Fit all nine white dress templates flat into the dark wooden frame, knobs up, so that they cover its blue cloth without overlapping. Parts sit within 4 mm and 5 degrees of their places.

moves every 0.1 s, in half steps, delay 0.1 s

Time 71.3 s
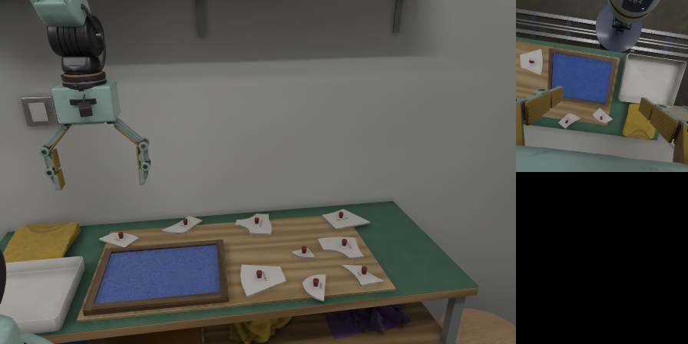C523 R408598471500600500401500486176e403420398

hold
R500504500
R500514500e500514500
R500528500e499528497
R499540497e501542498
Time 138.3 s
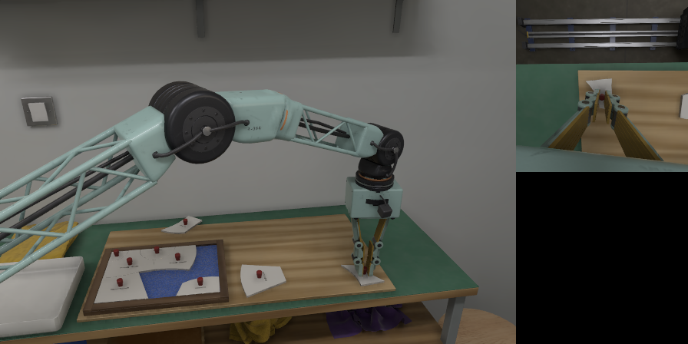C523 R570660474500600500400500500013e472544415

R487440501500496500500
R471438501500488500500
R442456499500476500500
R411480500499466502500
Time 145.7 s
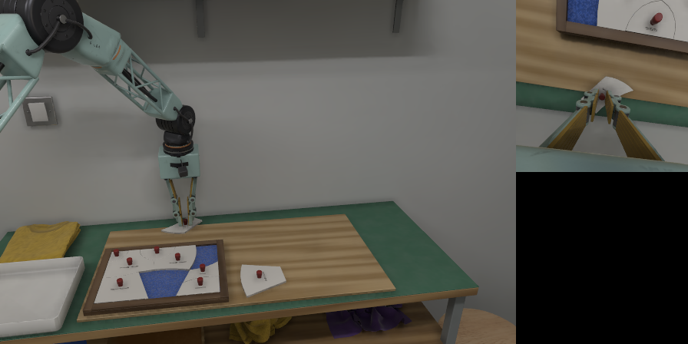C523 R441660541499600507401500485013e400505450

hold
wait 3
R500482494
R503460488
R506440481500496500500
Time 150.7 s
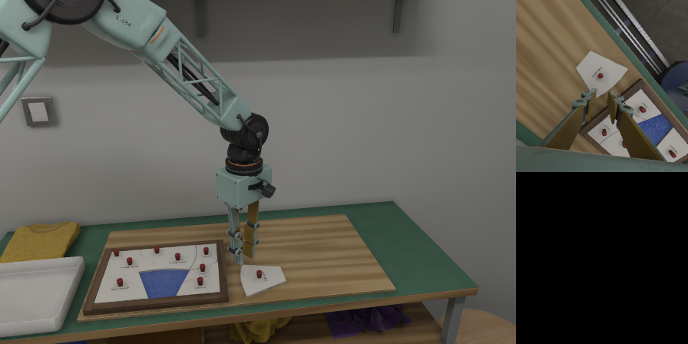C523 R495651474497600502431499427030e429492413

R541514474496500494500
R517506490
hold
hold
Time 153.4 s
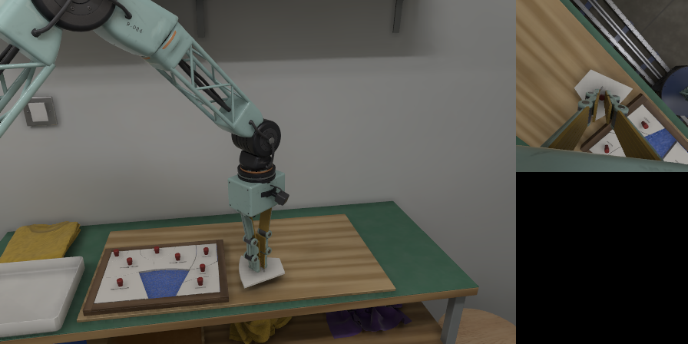C523 R498650471500600500426501433013e428490411

R417482491499564502500
R404498490499572502500
R400500490498574504500
R402498491498574504500
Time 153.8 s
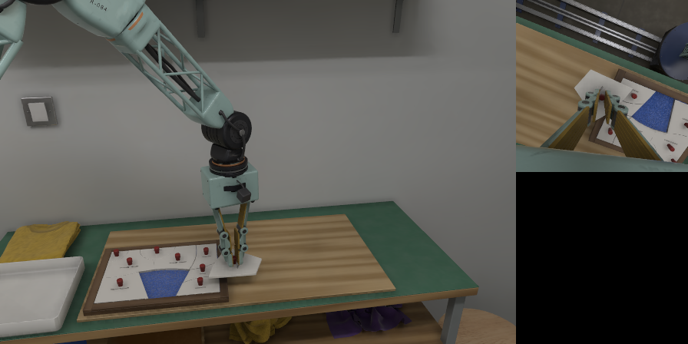C523 R479648469502600501403502477013e417482409

R402500489498574504500
R402498489498574504500
R402500491500574504500
R402500491500572504500
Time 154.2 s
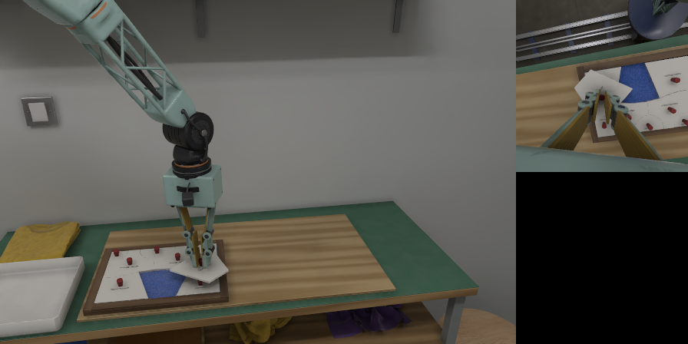C523 R459648467502600500405502531013e405475408

R407502489500570504500
R417506491500564504500
R433508494500550504500
R460510496498530504500
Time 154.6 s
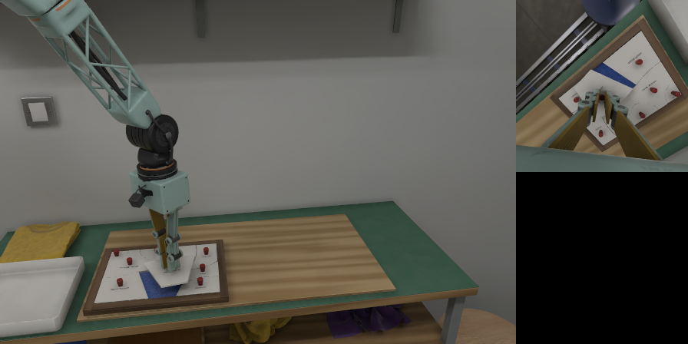C523 R441649465502600501428501569013e396471407

R485508500498514504500
R497506501
hold
hold
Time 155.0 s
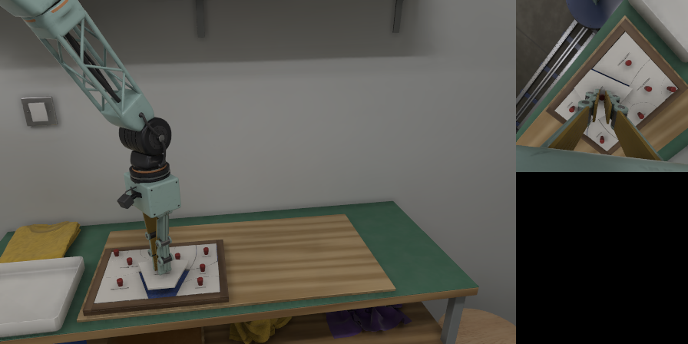C523 R439650465500600500433500574013e396472408

R500510500
R498522499
R500528500
R500524500
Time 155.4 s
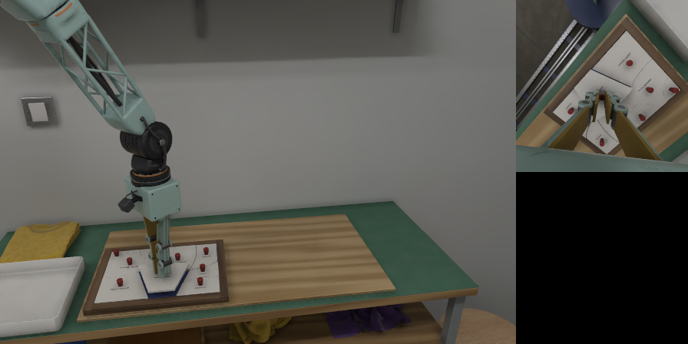C523 R439654465500600500432500574013e398473410

R500516500
R500512500
R500510500
R500508500500500500517
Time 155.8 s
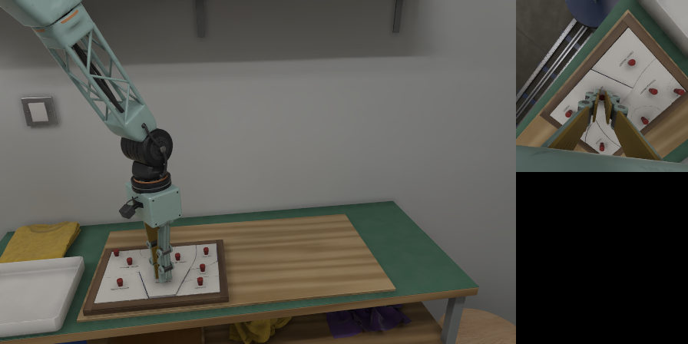C523 R439657465500600500432500574013e399475412

R500504500
hold
hold
hold
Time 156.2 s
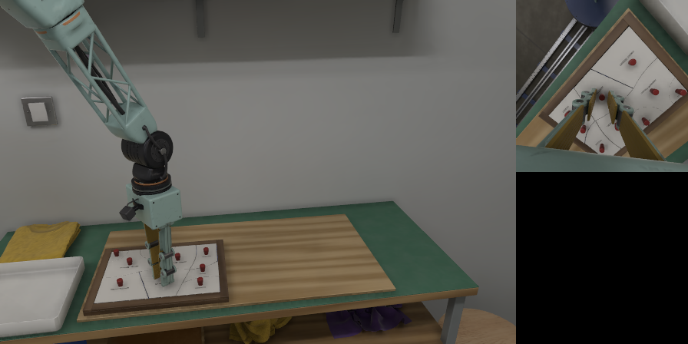C523 R439657465500600500432500574030e399475412

hold
R500490500
R498474499500500500540
R500450496
R502430490
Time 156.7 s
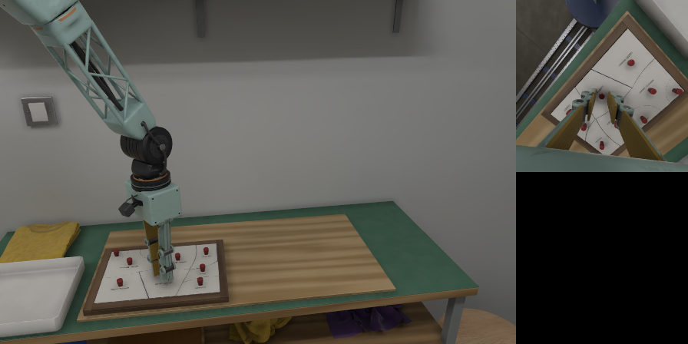C523 R439652465500600500432500574031e397472409

R505414478
R505410467
R508412451
R509420443
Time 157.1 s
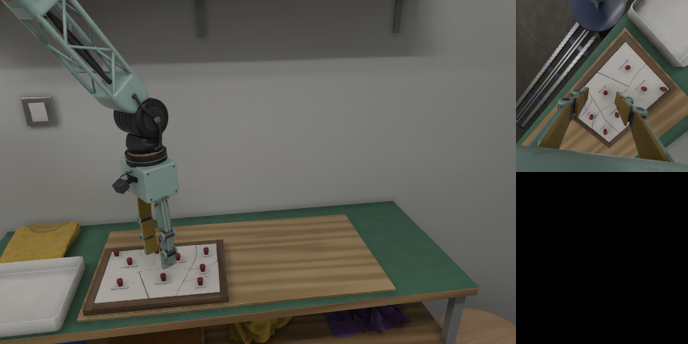C523 R440634458501600501432500574070e389463394

R506442448
R504464465
R503486482
R503496493
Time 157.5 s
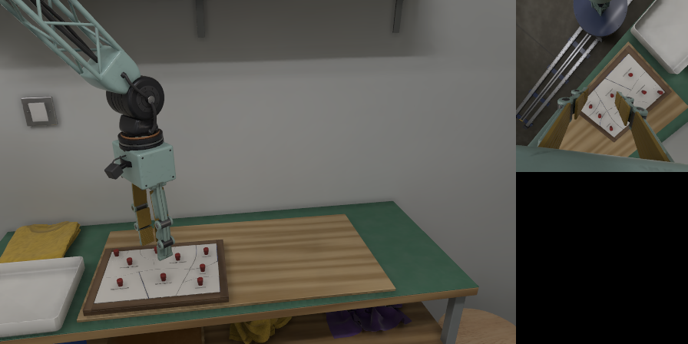C523 R441625450500600501432499574070e384459385

hold
hold
hold
hold
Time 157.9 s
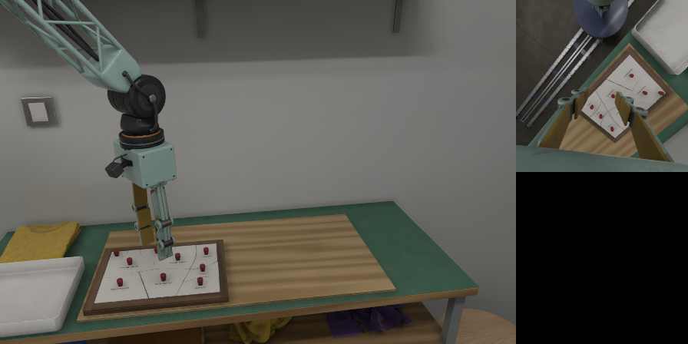C523 R441625450500600500432500574070e385459385

hold
hold
hold
hold
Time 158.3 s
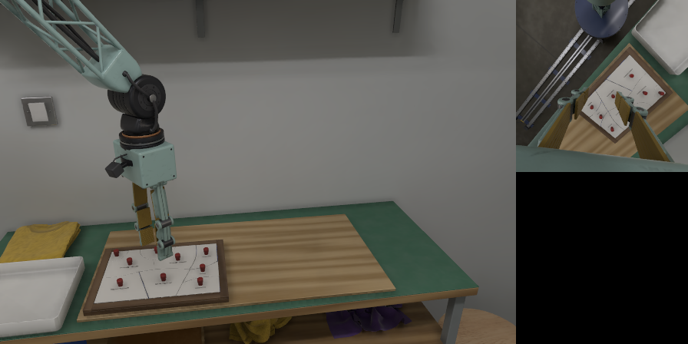C523 R441625450500600500432500574070e385459385

hold
hold
hold
hold
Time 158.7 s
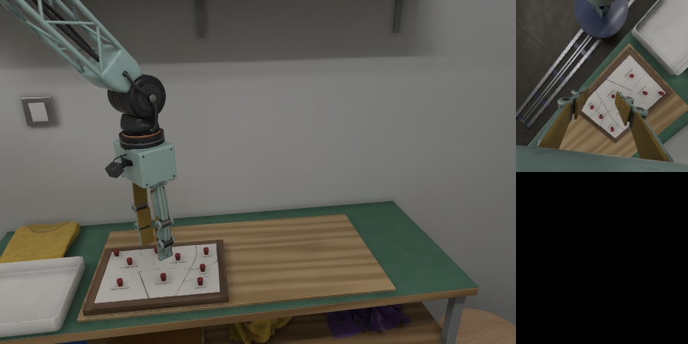C523 R441625450500600500432500574070e385459385

done
